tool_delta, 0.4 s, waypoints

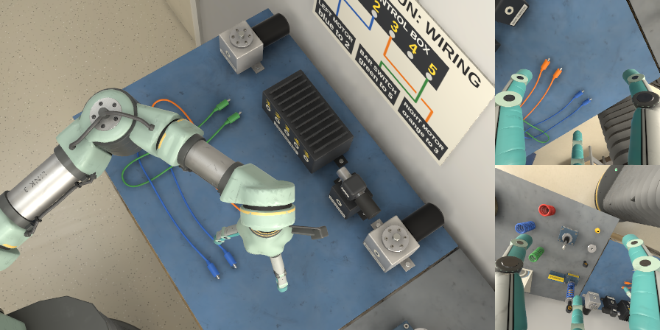R 92 973 -95, 0 100 0, -39 0 92, 142, tips 0 -82 147, 71 41 147, -71 41 147. L 28 1121 292, 0 100 0, 39 0 -92, 142, tips 0 82 147, 71 -41 147, -71 -41 147. Base. Camera 1256, 0 93 37, 100 0 0

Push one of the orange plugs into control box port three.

R500500500500500500500 L500500515500500500500 B500500500
